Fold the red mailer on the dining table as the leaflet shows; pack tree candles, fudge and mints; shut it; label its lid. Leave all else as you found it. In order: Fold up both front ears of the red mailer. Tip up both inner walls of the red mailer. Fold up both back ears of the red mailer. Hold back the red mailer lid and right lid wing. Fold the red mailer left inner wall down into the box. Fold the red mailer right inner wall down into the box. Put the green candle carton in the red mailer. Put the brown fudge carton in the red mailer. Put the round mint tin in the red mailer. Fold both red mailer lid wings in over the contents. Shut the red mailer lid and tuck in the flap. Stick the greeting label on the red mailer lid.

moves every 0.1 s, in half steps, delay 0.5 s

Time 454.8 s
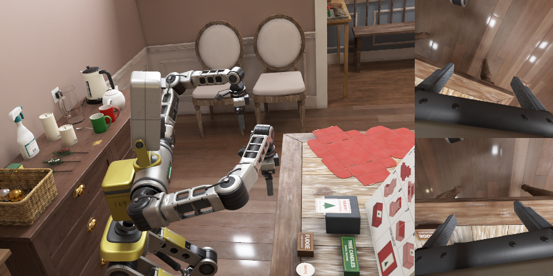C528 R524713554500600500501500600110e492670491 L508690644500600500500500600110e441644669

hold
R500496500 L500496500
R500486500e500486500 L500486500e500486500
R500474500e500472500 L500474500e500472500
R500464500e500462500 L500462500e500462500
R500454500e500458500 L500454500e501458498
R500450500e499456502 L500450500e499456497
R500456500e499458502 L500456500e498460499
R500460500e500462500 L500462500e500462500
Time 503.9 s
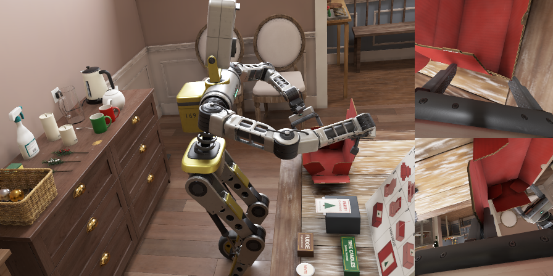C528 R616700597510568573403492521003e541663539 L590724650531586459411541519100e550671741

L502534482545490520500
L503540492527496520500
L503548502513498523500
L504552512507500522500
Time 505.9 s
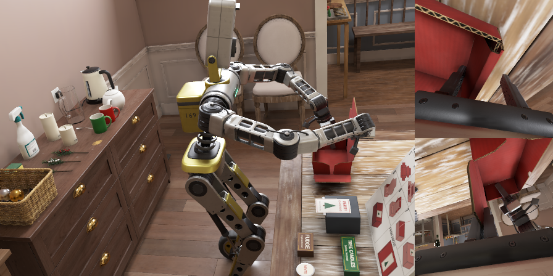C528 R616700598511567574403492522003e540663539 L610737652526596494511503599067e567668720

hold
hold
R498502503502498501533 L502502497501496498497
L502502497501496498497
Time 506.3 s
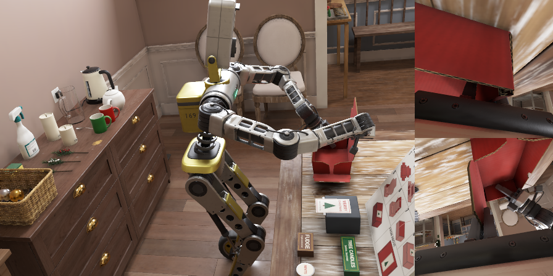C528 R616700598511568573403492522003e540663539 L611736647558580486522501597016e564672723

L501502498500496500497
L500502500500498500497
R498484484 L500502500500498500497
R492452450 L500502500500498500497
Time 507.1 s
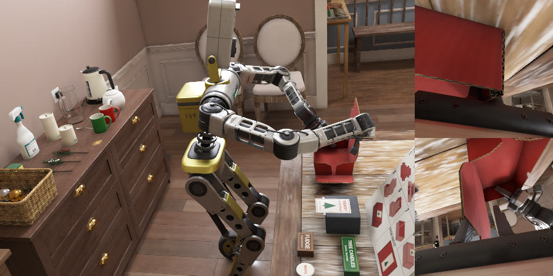C528 R616700598510568573403492521036e540663539 L611736647560579487522500598009e564672722

R466532449488568511500e420484436
R465540455487570513500
R464540457487570513500
R466540456490572512500
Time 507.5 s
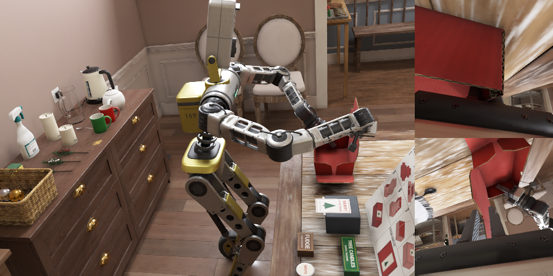C528 R613689583515569571405491529020e534658530 L611736647560579487521500598009e564672722

R466540456490572512500
R465540455487572513500
R466544454487572513500
R469556453488570511500
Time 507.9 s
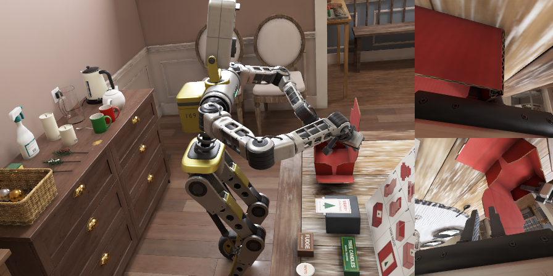C528 R605695569542578546436489576020e517654516 L611736647560579487521500598009e564673722

R473576461492558509500
R483596475494534506500e513528509
R493588486498514503500
R498546496
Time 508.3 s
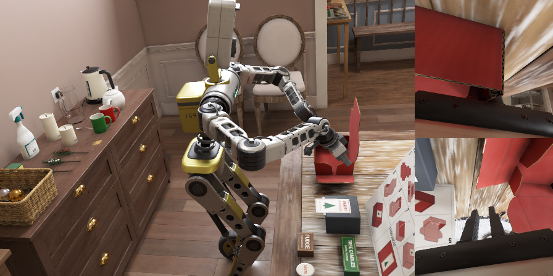C528 R597704560551585512486494599020e510652512 L611736647560579487521500598009e564673722

R500510500500500500500
hold
hold
hold
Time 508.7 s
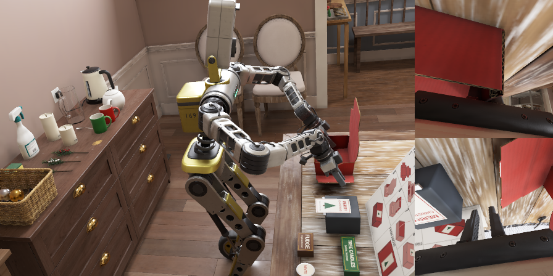C528 R592722552546588490521501598020e512657513 L611736647560579487521500598009e564673722

R507530504505500525500
R510550514509500542500
R513524535506500520500
R510486547498500489500
R510460547493500467500
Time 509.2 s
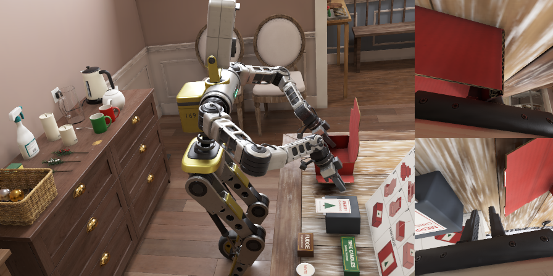C528 R592725552546588490521500598020e513659513 L611736647560579487521500598009e564673722

R509450549492498457540
R505448539494498462540
R502456533494498472538e499490497
R509468542497498483500e522494514
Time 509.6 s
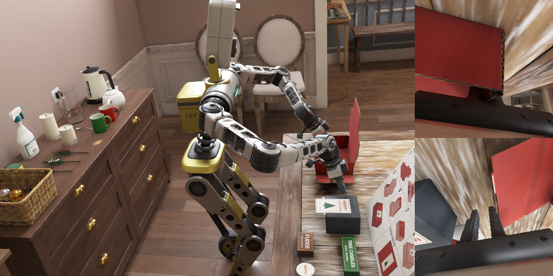C528 R594731557532594492521501598019e521660519 L611736647560579487521500598009e564673722

R514482566e544502531
R517496580
R518502586
R516506578
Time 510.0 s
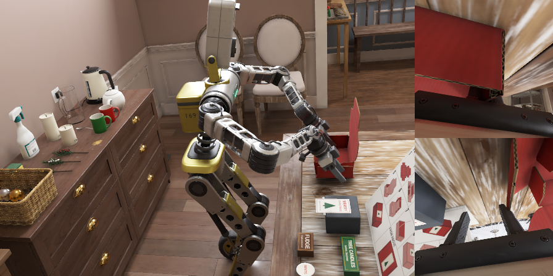C528 R596719565556581487522500598057e519660518 L611736648560579487521500598009e564672723

R514504566
R510510557
R509518549e528508538
R506526535
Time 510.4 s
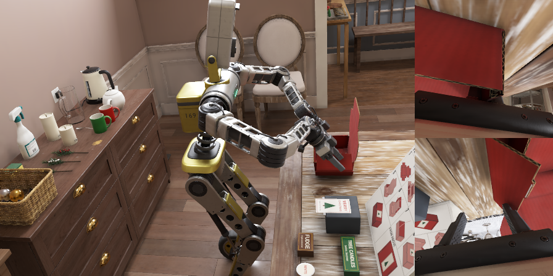C528 R599715579560578486522500598070e527660524 L611736648560579487521500598009e564672723

R505532522
R503538514
R501544506
R499546494
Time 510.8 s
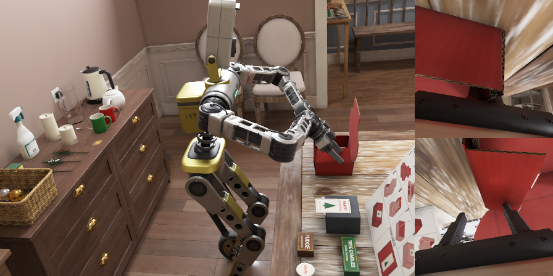C528 R602717593561578487522500598070e537663534 L611736647560579487521500598009e564672722

R495544485
R495538475
R495530471499500502480e488504485
R497524483e494502494
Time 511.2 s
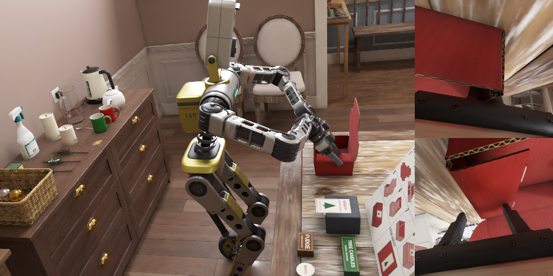C528 R603724597561578487521500598070e540666540 L611736647560579487521500598009e564672722

R501518498500502500466e501506506
R503512507500500500500
R502510501497500501480
R502506501
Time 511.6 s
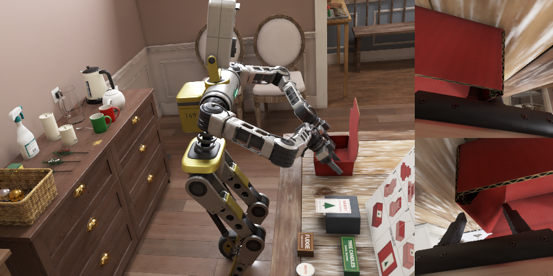C528 R602732594561579487521500598070e538671539 L611736647560579487521500598009e564672722

hold
hold
R502506501500500500497
R502506501500500500497
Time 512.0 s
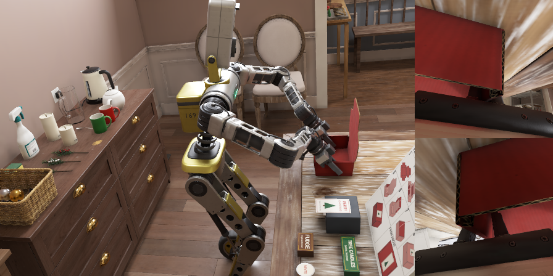C528 R602735594561579488520499598016e537672539 L611736646560579487522500598009e564673722

R502506501499500502497
R500506500499500502497
R500506500502500501497
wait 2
R500512500 L503508502
R500518500499500502500 L503514502501500498500
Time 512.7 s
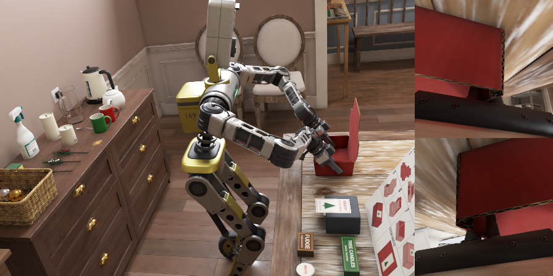C528 R602735594561578486521501598009e538672539 L611736647560579487521500598009e564673722

R499520497491500503500 L504516505507500497500
R499524494485500505500 L503520509515500495500
R498526492482500505500 L504522512520498494500
R498530489478502507510 L505526515522498495510
R498534489481502507507 L505530515519496496507
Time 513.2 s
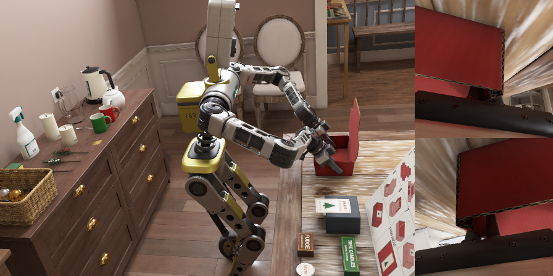C528 R602735594561578487521500598009e538672539 L611736647560579487521500598009e564673722

R500532493 L504534512
R501534491 L504534508
R500538493 L504538508
hold
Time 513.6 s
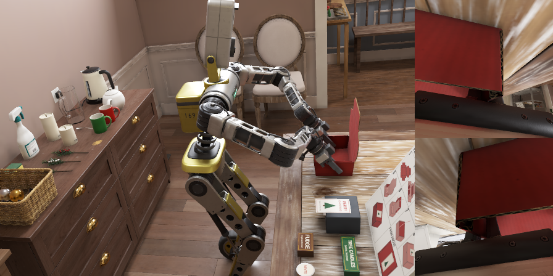C528 R602735593561578483520506598011e539672541 L611736647561579490523495597010e565673721

hold
R501536491
hold
hold
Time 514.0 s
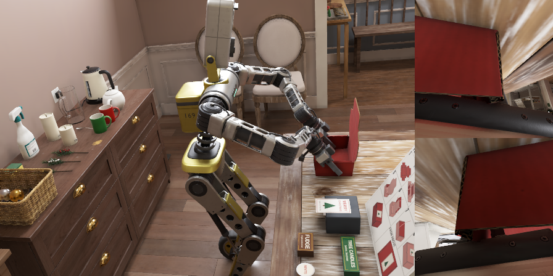C528 R602737593559578479519512597019e540672543 L611737648561579495522489597019e566673719

R504520498508504496488 L504520501491496499488
R505506503522504493500e485504478 L503508495477496502500e489500524
R506502502514504490500 L506504499482496498500
hold
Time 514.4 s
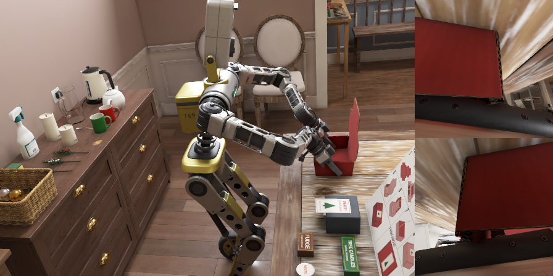C528 R601737593558579479519512598019e540672543 L611737648561579495522489597018e566673718

R504504501497500493500
R506506499497500493497 L506506502502500494497
R505508496491500496497 L507510504509500494497
R503512492484500499497 L507512507514500493497
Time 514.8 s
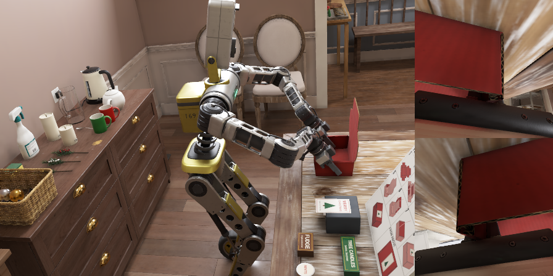C528 R601737594557581486521502598010e538672540 L610737647558581488522499598010e565673721

R502514489479500498500 L508516510517500492500
R502518487477502499510 L508518513523498491510
R502522487479504498507 L507524514520496492507
R502526489 L507528512
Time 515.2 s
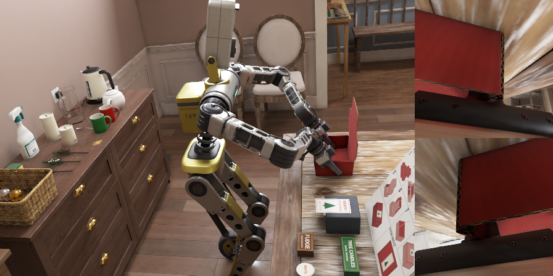C528 R601737594559580486521501598009e538672540 L610737647559580488521499598009e564673722

R502532494 L504534508
R502536494492502497500 L504540508
R502538494 L504540508
hold
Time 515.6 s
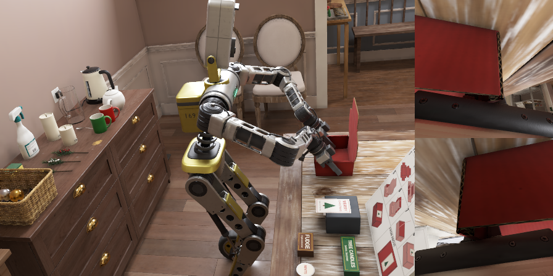C528 R601737593557580481519509598018e539672541 L611737648560580494523490597020e566673720

hold
L504540508
hold
R501530496496504495512 L503534507502496497512
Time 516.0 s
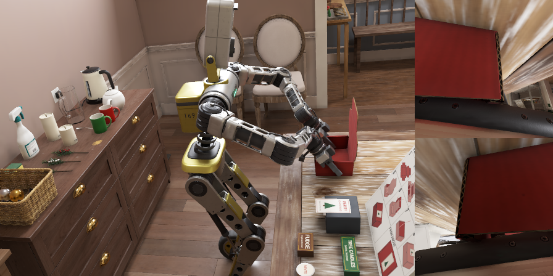C528 R601737593557579479520512597018e540672543 L611737648561579495522489597019e566673718

R491496503507504493500e493498488 L491500503491496499500
R478456512517502489500e486482470 L474460502481496500500
R464426515513502487500 L462426504482498495500
R455418511507500493540 L453418510491500496514e489466536
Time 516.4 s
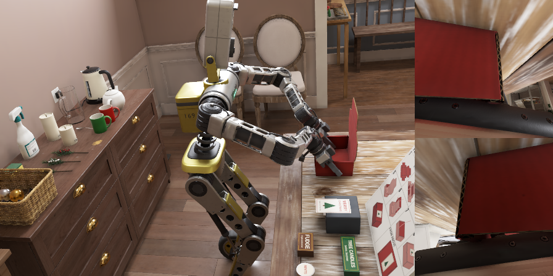C528 R601738593557580479520512597018e540672543 L611737648561579495523489597018e566673718

R468416484499492502540 L465422527e486458539
R485414450492482512516 L484422549499500497500e474454555
R488442413487468520500 L513426571499502497500
R481480383481458528500 L539436578500510500500
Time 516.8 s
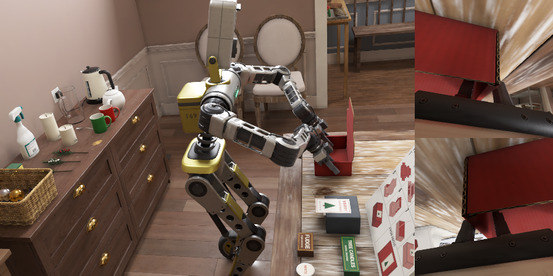C528 R598732594558580485521503598030e538671539 L607732648559580489521498598030e564672723

R481500368480454530500 L550448559500532500500
R481502368480452530500 L548456532499554497500
R481502373479452532500 L539466509498564496500
R481502375479454532500e450474474 L533472498498566496500e485490512
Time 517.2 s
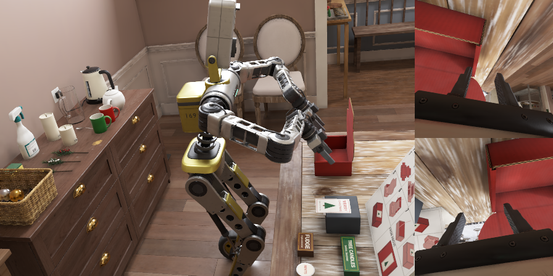C528 R592713588556582489511506599076e534660530 L601714657560579486522500598044e560663733

R481502375480454530500e462478482 L530476494498564496500e498488503
R482500378481456528500 L529478493498562496500
R480502377480454530500 L528478490499564497500
R481502373479452532500 L528478490499566497500
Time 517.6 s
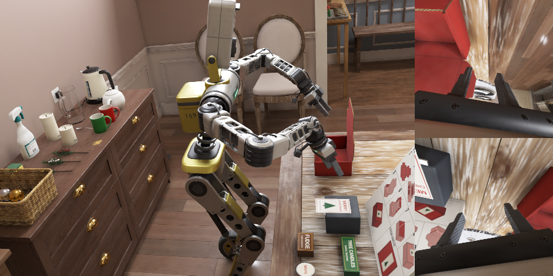C528 R587713559539592493473519595076e516652515 L611703667554578469549500587044e548654747

R480502370479452532500 L528476490498568496500
R480502370477452531500e505494503 L528476490498568496500
R482502371479452529500e511490505 L530476491498568496500
R482504374480454530500 L530476491498566496500
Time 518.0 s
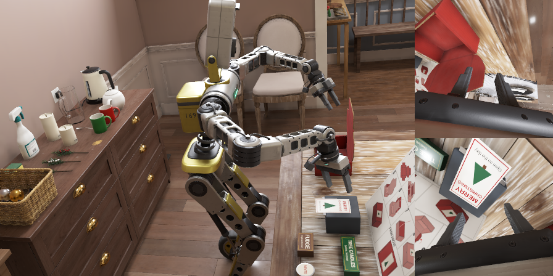C528 R583713532520597490439521577076e507648510 L618697666535576446584500555044e547652748

R485534395482462527500 L522482493498546496500
R491576427486472517500 L509494497499520497500
R495572461492482509500
R499536487 L501502503
